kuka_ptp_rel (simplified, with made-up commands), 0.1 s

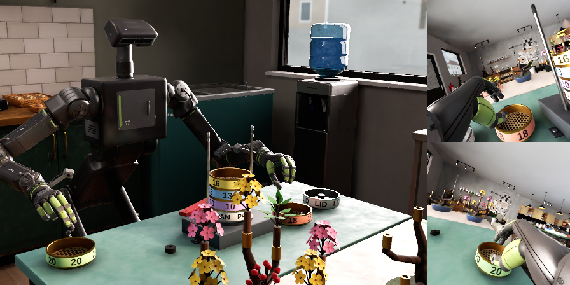R joints -26 55 16 109 -8 -11 86, 485 -451 78, 73 17 -66, 68 -33 66, 26, tips 15 26 124, 24 67 126, 6 67 125, -10 40 66, -21 40 59. L joints 25 27 -18 95 18 -29 34, 652 204 106, 66 -34 -67, -73 -12 -67, 27, tips 15 -26 125, 24 -67 125, 6 -68 126, -10 -40 66, -21 -39 60. Torso joints 310. Base. Camera 1698 -976 587, -75 63 -22, 64 77 1

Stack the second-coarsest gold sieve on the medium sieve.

R: PTP_REL {A1 0.12, A2 -0.03, A3 -0.10, A4 -0.15, A5 -0.02, A6 0.09, A7 -0.02}
R: GRIP(26.4)
L: PTP_REL {A1 -0.53, A2 -1.05, A3 -0.03, A4 -0.82, A5 -1.05, A6 0.97, A7 -0.13}
L: GRIP(26.6)
